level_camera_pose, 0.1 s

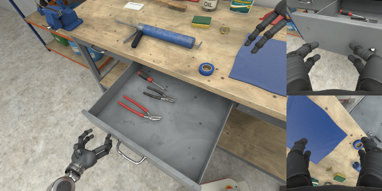R 376 358 417, 0 100 0, -98 0 -19, 126, tips 18 -74 147, 18 74 147, -18 74 147, -18 -74 147. L -267 641 229, 26 42 87, 96 0 -29, 74, tips 18 44 146, 18 -46 146, -18 -45 146, -18 46 146. Camera 690, -10 83 56, 99 12 0
R594589354500600500402500481126t500500500i500500500m500500500r500500500 L433660307526542587596500471074t500500500i500500500m500500500r500500500

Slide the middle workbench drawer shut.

L440660318529541586595500468076t500502501
